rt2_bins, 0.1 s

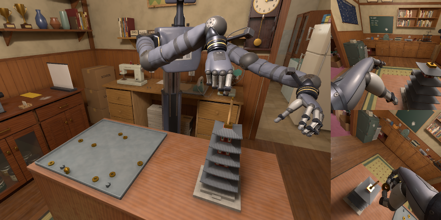R 719 -82 399, 3 9 -100, 92 -39 -1, 11, tips 18 28 107, 18 64 108, 7 45 62, -10 42 56, -22 42 51. L 787 145 293, 3 -70 -71, -93 24 -28, 96, tips 15 12 123, 21 -106 124, 4 -106 125, -13 -107 122, -28 -104 102. Base. Camera 1151 -387 580, -88 23 -42, 26 97 -1

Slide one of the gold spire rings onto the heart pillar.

0 132 132 127 128 128 128 255 128 128 128 128 128 128 128 128 128 128 128 128 128 128 128 128 128 128 128 128 128 0 128 128 128 128 128 128 128 128 128 128 128 128 128 128 128 128 128 128
